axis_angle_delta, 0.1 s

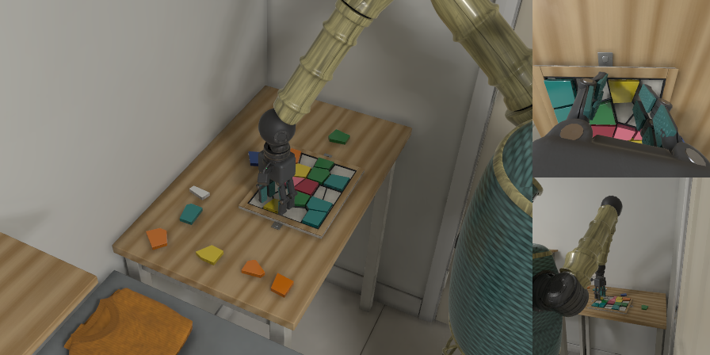R 669 -37 41, 0 0 -100, 98 -18 0, 55. Base. Camera 28 978 1173, 41 -63 -66, -84 -55 -1

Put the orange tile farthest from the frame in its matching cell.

position: 1.0 1.4 1.2; rotation: 0.01 0.01 -1.00 1.5; gripper: 7.0
base: 0.0 0.0 0.0
